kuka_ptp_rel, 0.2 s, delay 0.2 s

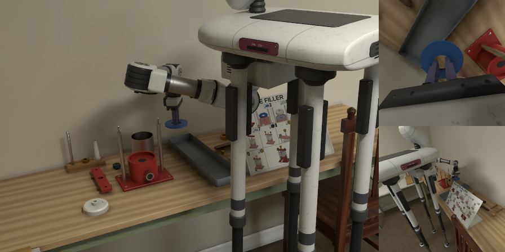R joints -60 107 96 125 78 75 80, 636 -18 169, 0 -1 -100, -61 79 -1, 16. Torso joints 670. Base. Camera -789 1124 894, 70 -60 -38, -66 -75 -5

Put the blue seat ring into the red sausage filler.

PTP_REL {A1 -6.68, A2 -0.53, A3 0.35, A4 -1.88, A5 0.22, A6 0.13, A7 5.50}
GRIP(18.8)
